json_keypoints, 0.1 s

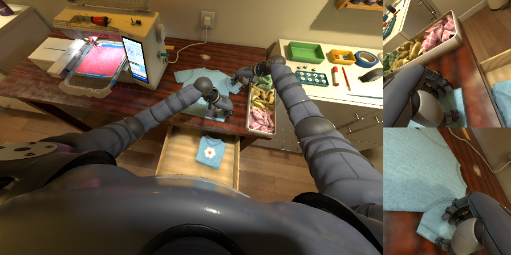R 675 -145 224, 0 0 -100, 58 82 0, 30, tips 15 24 125, 21 69 125, 4 70 125, -13 70 122, -28 72 110. L 464 -71 224, 0 0 -100, -22 98 0, 30, tips 15 -25 125, 21 -70 125, 4 -70 125, -12 -70 122, -28 -72 109. Base. Camera 110 11 801, 41 8 -91, 19 -98 0
{"right": {"points": [675.6, -145.3, 344.2, 660.9, -165.6, 224.2, 690.0, -124.6, 224.3], "thumb": [14.8, 24.1, 124.6], "index": [21.0, 69.3, 125.3], "middle": [3.6, 69.5, 125.4], "ring": [-12.6, 69.8, 121.6], "little": [-27.9, 71.8, 109.6]}, "left": {"points": [463.4, -71.7, 344.4, 458.0, -47.0, 224.4, 469.1, -95.9, 224.3], "thumb": [15.1, -24.5, 124.5], "index": [20.8, -69.6, 125.5], "middle": [4.1, -69.6, 124.9], "ring": [-12.4, -69.8, 121.7], "little": [-27.8, -71.8, 109.2]}, "base": [0.0, 0.0, 0.000]}

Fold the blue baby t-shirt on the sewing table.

{"right": {"points": [674.8, -145.9, 343.1, 661.2, -165.3, 222.9, 690.1, -124.6, 223.4], "thumb": [15.0, 24.0, 124.6], "index": [21.0, 69.4, 125.2], "middle": [3.7, 69.6, 125.3], "little": [-27.9, 71.9, 109.6]}, "left": {"points": [464.0, -70.3, 343.5, 458.7, -46.6, 223.3, 469.8, -95.5, 223.7], "index": [20.8, -69.1, 125.6], "middle": [4.1, -69.2, 125.4], "ring": [-12.5, -69.7, 121.7], "little": [-27.7, -71.7, 109.2]}, "base": [0.2, 0.0, 0.000]}
